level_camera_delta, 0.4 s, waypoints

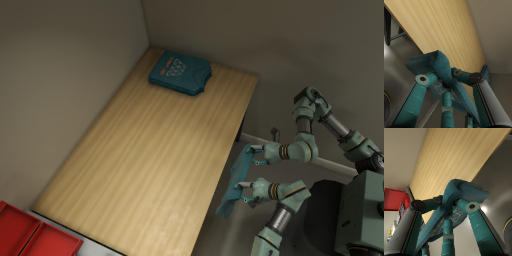R 225 1043 537, -70 65 30, 60 76 -26, 6, tips 0 -14 148, 7 5 148, -9 6 148. L 158 1041 379, -71 64 30, -59 -77 24, 4, tips 0 12 148, 5 -8 146, -6 -7 146. Base. Camera 1297, -2 84 54, 100 3 0

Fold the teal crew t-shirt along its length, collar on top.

R506541498493500482494t500515492i481488487m519488487 L506542498493500483496t500482491i485514489m513511490 B500500500
